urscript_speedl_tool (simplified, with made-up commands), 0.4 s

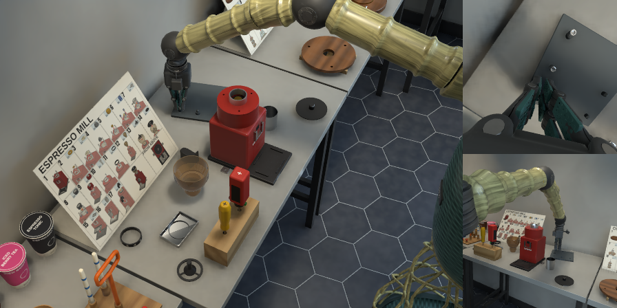R -174 1412 1463, -1 100 1, 100 1 -4, 8. Base. Camera 1452, 0 75 66, 100 0 0

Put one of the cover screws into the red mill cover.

speedl(in_tool([-0.005, 0.011, -0.087, -0.01, 0.00, 0.10]), a=5)
rq_move(255)
set_base([0.000, 0.000, 0.000])
